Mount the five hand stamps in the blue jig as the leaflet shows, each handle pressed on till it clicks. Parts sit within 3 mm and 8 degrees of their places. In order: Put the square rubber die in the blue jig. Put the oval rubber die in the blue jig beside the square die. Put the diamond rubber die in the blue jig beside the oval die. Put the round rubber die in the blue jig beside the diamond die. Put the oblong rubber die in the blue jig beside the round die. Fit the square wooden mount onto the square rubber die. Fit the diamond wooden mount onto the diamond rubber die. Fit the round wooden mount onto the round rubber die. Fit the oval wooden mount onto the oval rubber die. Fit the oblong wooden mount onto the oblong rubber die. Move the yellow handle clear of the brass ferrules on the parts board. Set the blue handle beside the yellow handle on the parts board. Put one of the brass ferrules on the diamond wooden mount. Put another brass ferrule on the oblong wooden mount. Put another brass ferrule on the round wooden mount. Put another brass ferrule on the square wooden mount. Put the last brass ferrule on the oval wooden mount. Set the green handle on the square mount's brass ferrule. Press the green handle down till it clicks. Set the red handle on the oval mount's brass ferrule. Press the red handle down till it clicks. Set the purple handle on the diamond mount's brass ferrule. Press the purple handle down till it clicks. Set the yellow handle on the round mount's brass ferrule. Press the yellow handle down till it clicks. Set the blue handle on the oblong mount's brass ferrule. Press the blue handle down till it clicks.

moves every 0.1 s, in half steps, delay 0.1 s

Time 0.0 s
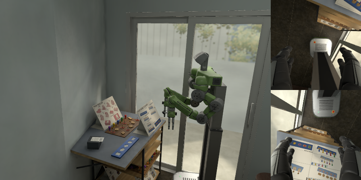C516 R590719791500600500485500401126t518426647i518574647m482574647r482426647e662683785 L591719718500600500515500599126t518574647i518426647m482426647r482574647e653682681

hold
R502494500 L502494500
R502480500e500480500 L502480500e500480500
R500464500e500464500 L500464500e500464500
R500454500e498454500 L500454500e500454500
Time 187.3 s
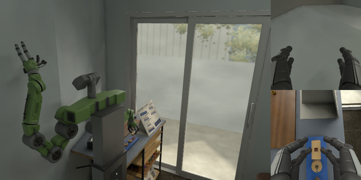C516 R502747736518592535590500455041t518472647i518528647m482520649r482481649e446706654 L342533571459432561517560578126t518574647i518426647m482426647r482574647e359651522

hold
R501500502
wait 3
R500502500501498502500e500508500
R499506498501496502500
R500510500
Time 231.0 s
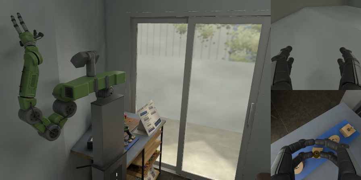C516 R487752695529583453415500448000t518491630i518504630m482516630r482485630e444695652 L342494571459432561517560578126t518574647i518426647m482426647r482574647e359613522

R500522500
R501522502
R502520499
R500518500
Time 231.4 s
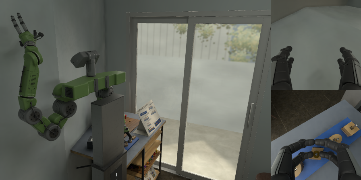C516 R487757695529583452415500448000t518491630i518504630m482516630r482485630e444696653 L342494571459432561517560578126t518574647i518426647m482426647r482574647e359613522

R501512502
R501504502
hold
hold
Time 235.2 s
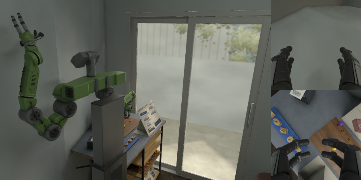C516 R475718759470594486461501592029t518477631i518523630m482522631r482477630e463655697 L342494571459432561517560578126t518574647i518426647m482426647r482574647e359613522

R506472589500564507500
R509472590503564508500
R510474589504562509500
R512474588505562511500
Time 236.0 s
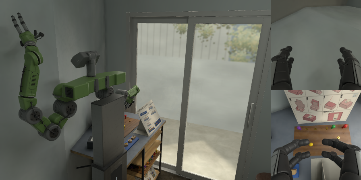C516 R478706798459588523550502586029t518477631i518523630m482522631r482477630e472643714 L342494572459432561517560578126t518574647i518426647m482426647r482574647e359613522

R519478583514564510500
R519478583515564509500
R518478582516562506500
R518478582517562503500
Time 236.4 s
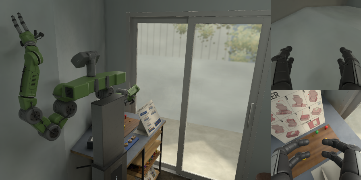C516 R482701817467582547584502555029t518477631i518523630m482522631r482477630e472643717 L342494572459432561517560578126t518574647i518426647m482426647r482574647e359613522

R518478582518564502500
R517478577519562500500
R517478573518560498500
R513482561515550497500
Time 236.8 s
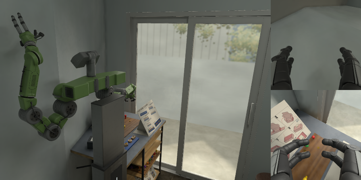C516 R487697835491575565599501513029t518477631i518523630m482522631r482477630e468642722 L342494572459432561517560578126t518574647i518426647m482426647r482574647e359613522

R511486546512538497500
R505492523508520497500
R502496506
R501500497501502497500
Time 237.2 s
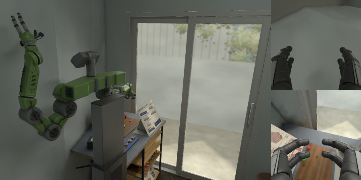C516 R490694845510570571599501485029t518477631i518523630m482522631r482477630e464638727 L342494572459432561517560578126t518574647i518426647m482426647r482574647e359613522

hold
hold
hold
hold
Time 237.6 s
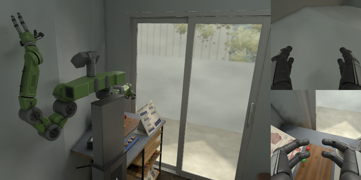C516 R490694845511570571599500484029t518477631i518523630m482522631r482477630e463638727 L342494572459432561517560578126t518574647i518426647m482426647r482574647e359613522

R501498494
R500496493
hold
hold
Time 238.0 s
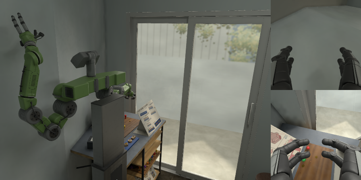C516 R490694845511570570599500484029t518477631i518523630m482522631r482477630e463639727 L342494572459432561517560578126t518574647i518426647m482426647r482574647e359613522

hold
hold
R501500497 L501502494
R501506497e500512500 L501508494e500508500
R501516497e501522497 L501518494e498518501
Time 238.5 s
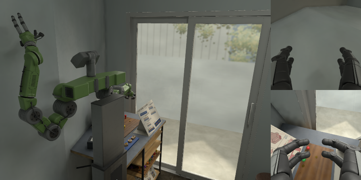C516 R490694845511570571599500484029t518477631i518523630m482522631r482477630e463639727 L342495572459432561517560578126t518574647i518426647m482426647r482574647e359613522

R501526497e500530500 L499526496e498528501
R501532497e500536500 L499536496e498536501
R501540497e500542500 L499544496e500544500
R501548497e500546500 L501552494e500552500
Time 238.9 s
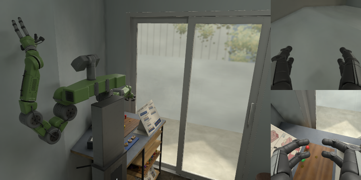C516 R490701845511570571599500484029t518477631i518523630m482522631r482477630e463645727 L342501572459432561517560578126t518574647i518426647m482426647r482574647e359619522

R501552497e500550500 L501556494e500556500
R501550497e500548500 L501552494e500552500
R501544497e499546498 L501544494e500544500
R501540497e499544498 L501542494e500542500
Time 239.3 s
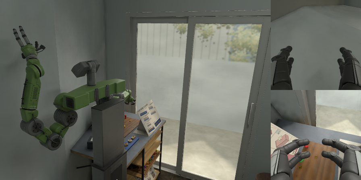C516 R490712845511570571599500484029t518477631i518523630m482522631r482477630e463655727 L342513572459432561517560578126t518574647i518426647m482426647r482574647e359630522

R499540496e499544498 L499544496e500544500
R499538496e499542498 L499542496e498542501
R501536497e500538500 L501538494e500538500
R501538497e500538500 L501540494e500540500
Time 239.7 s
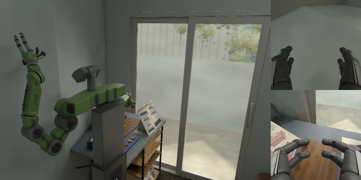C516 R490721845511570571599500484029t518477631i518523630m482522631r482477630e463665727 L342522572459432561517560578126t518574647i518426647m482426647r482574647e359639522

R501538497e500540500 L501540494e500540500
R501536497e500540500 L502540496e500540500
R501534497e500540500 L501538497e500538500
R501534497e500538500 L499538496e498538501
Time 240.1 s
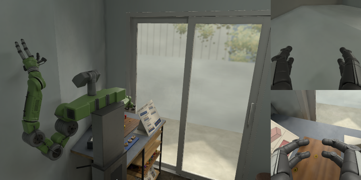C516 R490730845511570571599500484029t518477631i518523630m482522631r482477630e463673727 L342530572459432561517560578126t518574647i518426647m482426647r482574647e359648522

R501534497e500538500 L499536496e500536500
R501534497e500538500 L501536494e500536500
R501536497e500538500 L501538494e500538500
R501538497e500538500 L501540494e500540500
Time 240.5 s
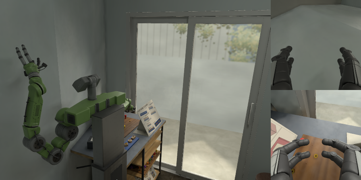C516 R490738845511570571599500484029t518477631i518523630m482522631r482477630e463681727 L342538572459432561517560578126t518574647i518426647m482426647r482574647e359655522

R501534497e500538500 L501536494e500536500
R499532498e500536500 L499536496e500536500
R499534498e500536500 L499538496e500538500
R501534497e500538500 L501538494e500538500
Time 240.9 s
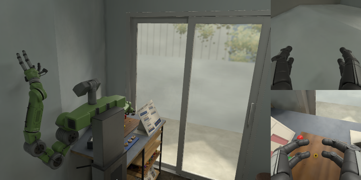C516 R490746845511570571599500484029t518477631i518523630m482522631r482477630e463689727 L342546572459432561517560578126t518574647i518426647m482426647r482574647e359664522

R501534497e501538497 L501536494e500536500
R501532497e500536500 L501536494e500536500
R501530497e500534500 L499532496e498532501
R501524497e500532500 L501526497e497528499
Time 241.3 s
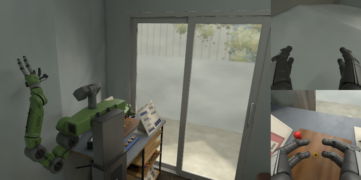C516 R490754845511570571599500484029t518477631i518523630m482522631r482477630e463697727 L342554572459432561517560578126t518574647i518426647m482426647r482574647e359672522

R501516497e500526500 L501518497e497518499
Re499514498 Le500510500
hold
hold
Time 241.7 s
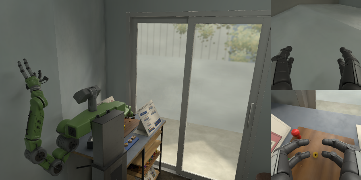C516 R490756845511570571599500484029t518477631i518523630m482522631r482477630e463702727 L342557572460432561517560578126t518574647i518426647m482426647r482574647e359675522

hold
L501502494
R499500498
R497514499502500499500e500514500
R497530499
R497540499
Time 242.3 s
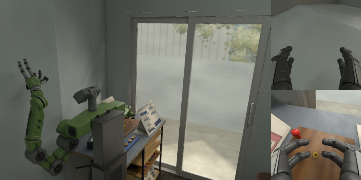C516 R490758845511570571599500484029t518477631i518523630m482522631r482477630e463703727 L342557572459432561517560578126t518574647i518426647m482426647r482574647e359676522

R498534501503498501500
R500522500
R503506498
hold
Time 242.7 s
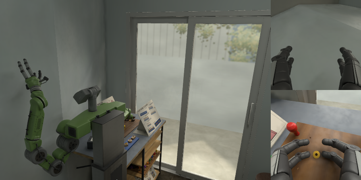C516 R489765846511569572599500485029t518477631i518523630m482522630r482477630e463706728 L342557572459432561517560578126t518574647i518426647m482426647r482574647e359676522

Rm500501500
Rt500502499i500498500m500498500r500502500
Rt500505499i500495500m500495500r500505500
Rt500505500
Rt500504500i500495500m500495500r500505500
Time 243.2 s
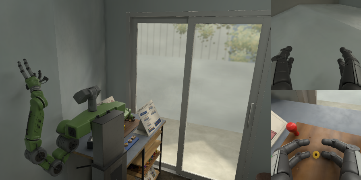C516 R489765846511569572599500485026t518479630i518521630m482521630r482478631e463705728 L342557572459432561517560578126t518574647i518426647m482426647r482574647e359676522

Rt500503500i500495500m500495500r500505500
Ri500495500m500495500r500505500
Rt500503500i500495500m500495500r500505500
R499502498t500503500i500495500m500500499r500500499
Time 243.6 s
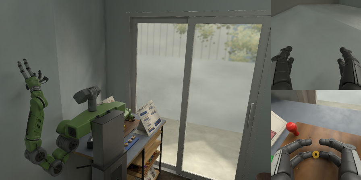C516 R489765845511569572599500485015t518484630i518515630m482516631r482483631e464705728 L342557571459432561517560578126t518574647i518426647m482426647r482574647e359676522

Rt500503500i500495500m500500499r500500499
R499502498t500504500i500495500
Rt500504500i500495500
Rt500504500i500495500
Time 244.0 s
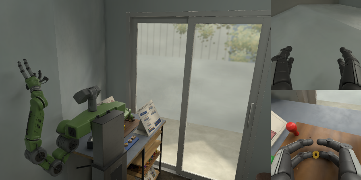C516 R489765846511569572599500485006t518487630i518509630m482516630r482483630e463705728 L342557572459432561517560578126t518574647i518426647m482426647r482574647e359676522

Rt500503500m500500501
Rt500503500
Rt500503500
Rt500504500
Rt500502499
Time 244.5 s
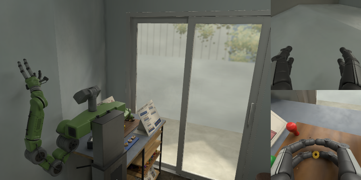C516 R489765845511569572599500485000t518492631i518506631m482516631r482483630e463706728 L342557571459432561517560578126t518574647i518426647m482426647r482574647e359676522

Rt500501498i500496497m500497498r500503499
Rt500500498
Rt500501499i500495498m500496499
Rr500503499
Rt500502499
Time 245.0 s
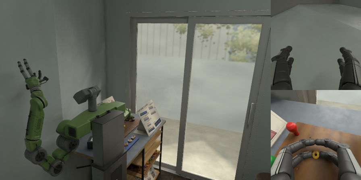C516 R489765845511569572599500485000t518492630i518505630m482515630r482483630e463706728 L342557572459432561517560578126t518574647i518426647m482426647r482574647e359676522

Rm500497499
hold
hold
hold
hold
Rt500501499i500497498
hold
hold
hold
hold
hold
hold
Ri500498498
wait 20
Rt500501499
hold
hold
hold
hold
hold
hold
hold
hold
hold
hold
hold
hold
hold
hold
hold
hold
hold
hold
hold
Re499508498 L501498497
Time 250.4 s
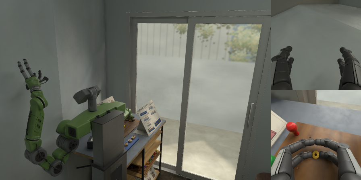C516 R489765845511569572599500485000t518491630i518504630m482515630r482483630e463706728 L342557571459432561517560578126t518574647i518426647m482426647r482574647e359676522

R499492498e498500497 L501490497e500490500
R499478498e498486497 L499476496e500476500
R500458500e499474498 L499462496e500462500
R501454497e499468498 L501462494e500462500
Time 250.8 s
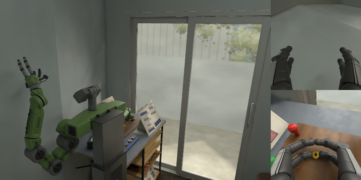C516 R489763846511569571599500485000t518491630i518504630m482515630r482483630e463705727 L342554572459432561517560578126t518574647i518426647m482426647r482574647e359673522

R501458497e500464500 L501464494e500464500
R501462497e500466500 L501468494e500468500
R501464497e500466500 L502468496e500468500
R501464497e500464500 L502466496e500466500
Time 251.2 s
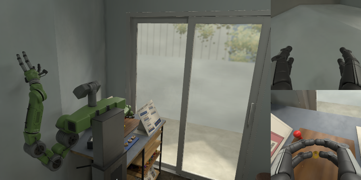C516 R489754845511569572599500485000t518491630i518504630m482515630r482483630e463698727 L342546572459432561517560578126t518574647i518426647m482426647r482574647e359665522

R501462497e500464500 L499464496e500464500
R501460497e500464500 L499464496e498464501
R501460497e498464501 L501464494e500464500
R501462497e498464501 L501466494e500466500
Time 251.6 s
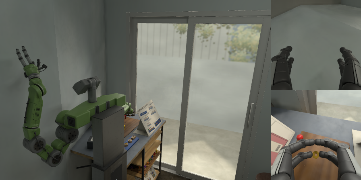C516 R489746845511569572599500485000t518491630i518504630m482515630r482483630e463690727 L342538572459432561517560578126t518574647i518426647m482426647r482574647e359657522

R501466497e498466501 L501468494e500468500
R501474497e500468500 L499478496e500476500
Re500480500 Le501490502
hold
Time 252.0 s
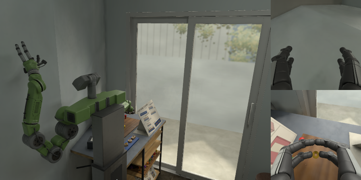C516 R489741845511569572599500485000t518491630i518504630m482515630r482483630e463683727 L342533572459432561517560578126t518574647i518426647m482426647r482574647e359651522

hold
L502498496
hold
hold
R501476497e498504497
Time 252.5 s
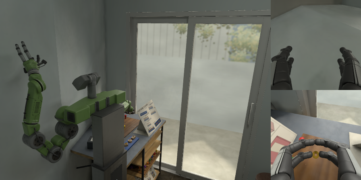C516 R489741845511569572599500485000t518491630i518504630m482515630r482483630e463682727 L342533572459432561517560578126t518574647i518426647m482426647r482574647e359651522

R499444498499502498500e497504495
R495412492497494499500
R487392480496482501500
R480406465491464501500
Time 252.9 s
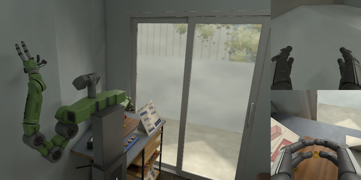C516 R488728845509570571599500488000t518491630i518504630m482515630r482483630e463682726 L342533572459432561517560578126t518574647i518426647m482426647r482574647e359651522

R469442453488448500500
R463478448487440499500
R461502444487436499500
R460516443487436499500
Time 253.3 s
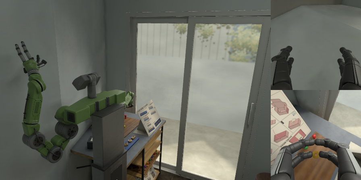C516 R481718835485575564597499525000t518491630i518504630m482515630r482483630e466678722 L342533571459432561517560578126t518574647i518426647m482426647r482574647e359651522

R460524443488436496500
R459528441488436496500
R461532437488436493500
R461532437490436492500
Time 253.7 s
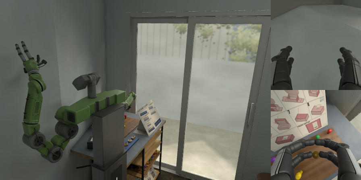C516 R472723823462581545576499565000t518491630i518504630m482515630r482483630e469677722 L342533572459432561517560578126t518574647i518426647m482426647r482574647e359651522

R461534437490434492500
R461534437492436491500 L499500496
R462534434493436490500
R463534433493436490500
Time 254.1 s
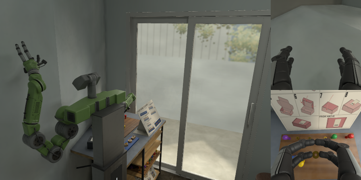C516 R463731810453586521539499592000t518491630i518504630m482515630r482483630e468675723 L342533572459432561517560578126t518574647i518426647m482426647r482574647e359651522

R466532434496436491500
R469534434498436489500
R471534433498436489500
R472534432498436489500
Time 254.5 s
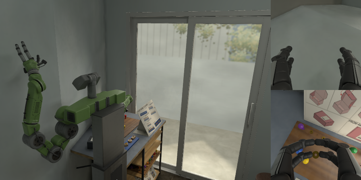C516 R457738796456590498494499600000t518491630i518504630m482515630r482483630e464677723 L342533572459432561517560578126t518574647i518426647m482426647r482574647e359651522

R477534432501436490500
R479534432502436492500
R484534432502436492500
R489534433503434493500
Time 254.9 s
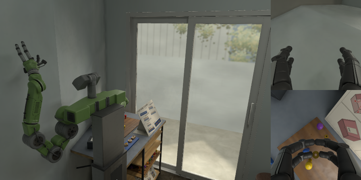C516 R452746782467593482450500587000t518491630i518504630m482515630r482483630e458683719 L342533572459432561517560578126t518574647i518426647m482426647r482574647e359651522

R492534433504434495500
R498534435504436495500
R505534435502436496500e479548457
R515534435501436497500e485542455
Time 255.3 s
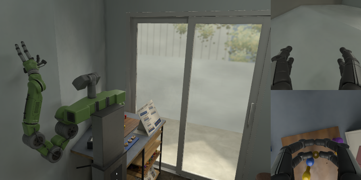C516 R452753768482595474416500555000t518491630i518504630m482515630r482483630e452692710 L342533572459432561517560578126t518574647i518426647m482426647r482574647e359651522

R523534437499436498500e489530454
R534528439497436499500e493516457 Le500502500
R544524440494436502500
R552514444491436501500
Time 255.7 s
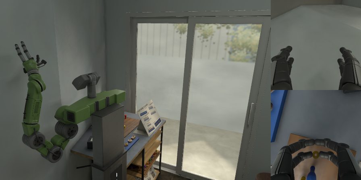C516 R458759755497595469401500511000t518491630i518504630m482515630r482483630e450699699 L342533571459432561517560578126t518574647i518426647m482426647r482574647e359651522

R557508448487438499500
R561500455485438495500
R567494461483440492500
R572486464479440490500
